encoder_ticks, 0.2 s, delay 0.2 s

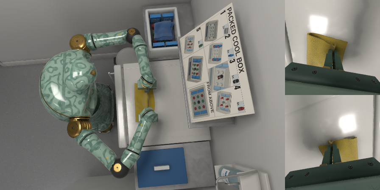R joints 131 46 -107 113 -107 101 -55, 507 -202 31, 0 0 -100, -100 3 0, 4. L joints 112 11 -84 93 -127 120 129, 511 -2 31, -1 1 -100, 100 -4 -1, 4. Torso joints 156. Base. Camera 470 -306 1277, 1 21 -98, 100 -5 0
3536,2571,828,3332,829,3192,1417,4,3319,2176,1093,3102,605,3413,3512,4,156,0,0,2048

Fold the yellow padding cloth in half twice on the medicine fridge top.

3552,2565,809,3325,841,3175,1418,0,3321,2175,1092,3095,604,3411,3506,0,154,0,0,2048
